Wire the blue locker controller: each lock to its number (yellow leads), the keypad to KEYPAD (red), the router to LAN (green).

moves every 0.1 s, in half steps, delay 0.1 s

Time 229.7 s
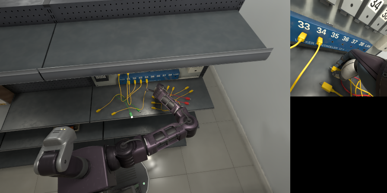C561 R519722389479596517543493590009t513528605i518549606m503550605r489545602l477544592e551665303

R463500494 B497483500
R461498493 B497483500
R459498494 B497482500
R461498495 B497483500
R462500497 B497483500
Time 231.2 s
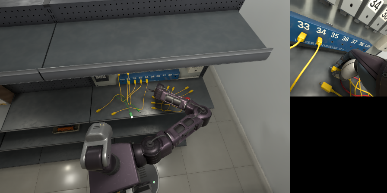C561 R519722389479596517543493590009t513528605i518549606m503550605r489545602l477544592e570669318

R471500497 B498487500
R471500497 B497487500
R470498495 B498488500
R474498493 B498489500
R475498495 B498489500
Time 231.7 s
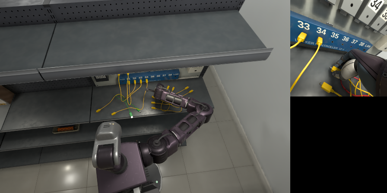C561 R519722389479596517543493590009t513528605i518549606m503550605r489545602l477544592e573671322

R476498497 B498489500
R478498498 B498490500
R480500497 B498491500
R480500497 B499492500
R479498495 B499492500
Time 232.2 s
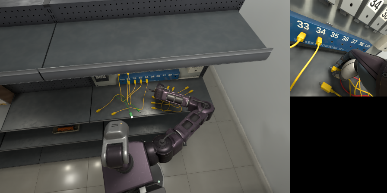C561 R519723389479596517543493590009t513528605i518549606m503550605r489545602l477544592e576672325

R483498498 B499493500
R483498498 B499494500
R487498498 B499495499
R487498498 B499495500
R489500497 B499496500
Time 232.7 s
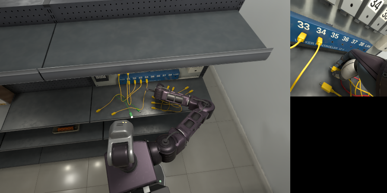C561 R519722389479596517543493590009t513528605i518549606m503550605r489545602l477544592e577673328

R492500497 B499496500
R492500497
B500498500
R495498498
hold
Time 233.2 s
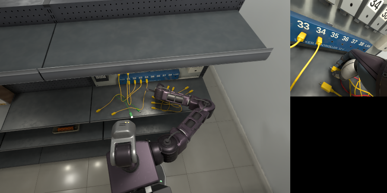C561 R519722389479596517543493590009t513528605i518549606m503550605r489545602l477544592e578673329

hold
hold
R497498499492506506500
R498498501482512514500
R499496503472520524500
R499494503467524531500
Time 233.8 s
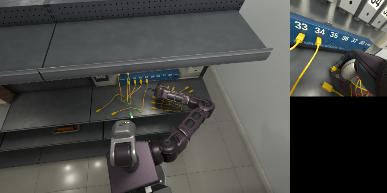C561 R519722389474596511548503588009t513528605i518549606m503550605r489545602l477544592e578673330

R500494500466526538500
R500494500467524540500
R502496499468524542500
R502496499468522543500
R501496497469522545500
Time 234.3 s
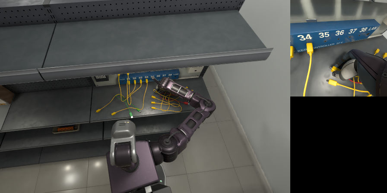C561 R518721389447584494557541571009t513528605i518549606m503550605r489545602l477544592e579672329

R499494498472520546500
R499494498472520546500
R499494498472520546500
R498496496472520546500
R498496496472522546500
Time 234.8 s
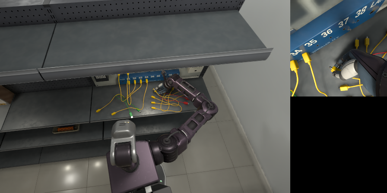C561 R518719389414550488541580543009t513528605i518549606m503550605r489545602l477544592e581674325

R498494496472522546500
R496494497470522547500
R495494498469524545500e504508491
R493494499472524542500
R496492500475524538500
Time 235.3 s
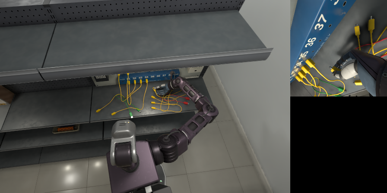C561 R517717390401511500510598515009t513528605i518549606m503550605r489545602l477544592e582677323

R496494500478520532500
R495494503483516524500
R494496505489514517500
R496498505494508510500
R496498505
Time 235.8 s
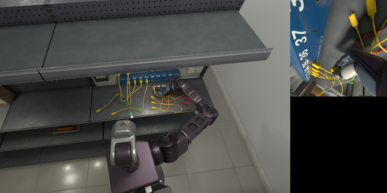C561 R516715391402489515489599499009t513528605i518549606m503550605r489545602l477544591e583679322

R496498505
hold
hold
hold
R499498498
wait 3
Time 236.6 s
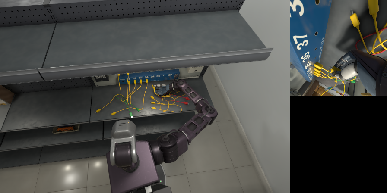C561 R516715392402488515488599499009t513528605i518549606m503550605r489545602l477544591e582680322

R496498513498504501500
R495498530497506499500
R494500537497506499500
R493500535
R495500530
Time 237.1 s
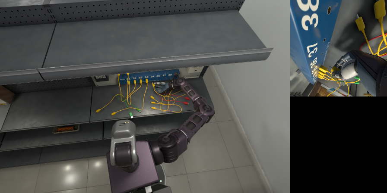C561 R516715398402489518488599498009t513528605i518549606m503550605r489545602l477544591e579681325

R495498525500502500500
R496498518
R497498511
R497498508
R498500505
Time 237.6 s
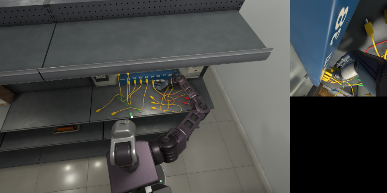C561 R515715404403488519488599498009t513528605i518549606m503550605r489545602l477544591e575682330

R497500504
R496498502
R497498504
R497498504
R497498504t502518493i499488495m500495498l500499500
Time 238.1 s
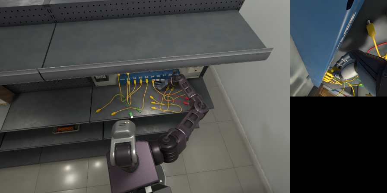C561 R515715405403488519488599498009t512528605i518549606m503550605r489545602l477544591e573683331

R496498505t502521492i499486495
Rt502522492m500494498r501497499
Rt503523491i500485495
hold
hold
R497498506t504533484i497479491m501491496r500496498
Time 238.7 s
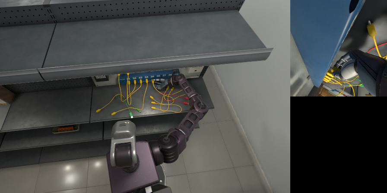C561 R515715405402489519488599498009t512528605i519549607m503549605r490545602l477543591e573683331

R496498509t505538479i497476489m501489495r501495498
R497496511t506539478i497476488
R495496512i497476488l500499500
R494496514m501489495
R492498515
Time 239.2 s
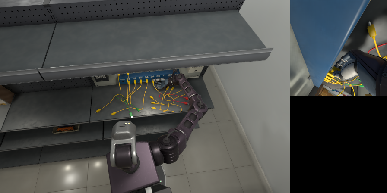C561 R515715406402489519488599498008t512529605i517549607m503549605r490545602l477543591e572683332

hold
hold
R492496515
R491496518
R490494519
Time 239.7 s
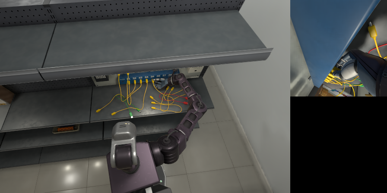C561 R515715406402489519488599497008t512529605i518549607m504549605r490545602l476543592e571683333

R490494519
R490494519
hold
hold
R489494522
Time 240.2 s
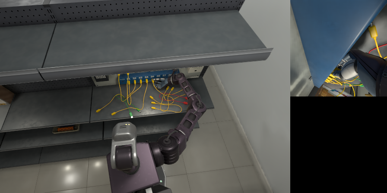C561 R515715407402489518488599497008t511529605i518549607m504549605r490545603l476543592e570683333

R488492524
R487492523
hold
hold
R491492518
R492492520
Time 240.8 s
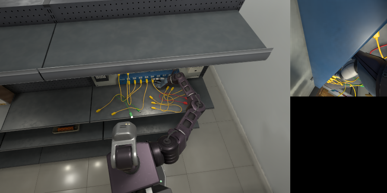C561 R515714408402489519488599497008t511529604i518549607m504550606r490546603l476543592e569683334

hold
hold
R493494513
R495496507t507537479
R496496502t505528487i499482492m500492496r500498498l500503501
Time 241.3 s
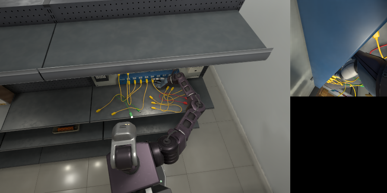C561 R515714408402489519488599497008t511529604i518549607m504550606r490546603l476543592e569683334

R499498498t503508496i500498497m499501498r500505500l500511501
R497498499t501493499i500509499m499507499r500509500l500514500
Rt500491500i498509499m499508500r500512499l500512499
R499500498t501490500i499508499m500507500
Rt500494501m500503501r500505499l500505500
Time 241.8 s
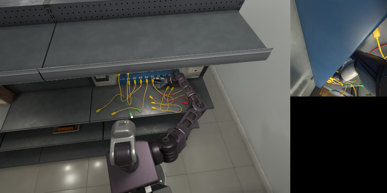C561 R514714408403489519488599498023t512522604i518558605m503558605r490557602l477557592e571683333

Rt500498500r500501500
R500498496t500501500i500499500m500499500
R507500492
R518500486
R531502477
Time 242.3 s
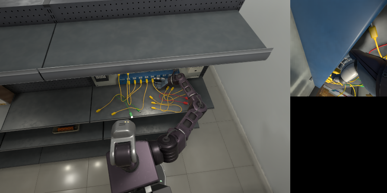C561 R516715407403489519488599498025t513520604i518558605m503558605r490558602l477560592e572683332

R539502471502498499500
R542500464507494492500
R540494464514490484500
R535492464525482471500
R534488466534476462500
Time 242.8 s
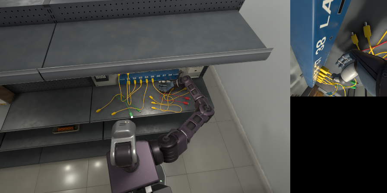C561 R526715399401495514495600504025t513521604i518558605m503558605r490558602l477560592e579681326

R533486467537474458500
R531486468537474458500
R530486471538474456500
R528484472538474456500
R525484471536474456500
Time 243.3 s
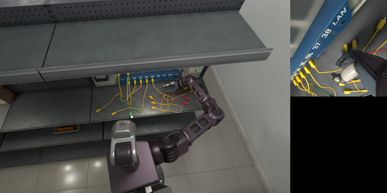C561 R535713391405530496526589538025t513521604i518558605m503558605r490558602l477560592e587673318

R523486470536472456500
R523486470536472456500
R523486470536474456500
R522486468536474456500
R520488469534472457500
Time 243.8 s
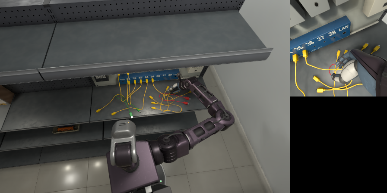C561 R543711383428568492542554573025t513521604i518558605m503558605r490558602l477560592e593664308

R519490467533472456500
R519490467533472456500
R518490466535472455500
R516490467534472457500e514478454
R514492470530474462500
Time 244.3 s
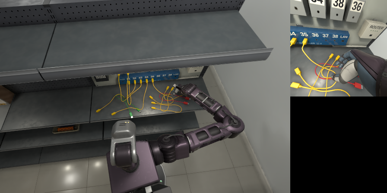C561 R549709375460592503534512593025t513521604i518558605m503558605r490558602l477560592e597657297

R512494476525478469500
R509498482516486478500
R505498488511492486500
hold
R499500498501498497500
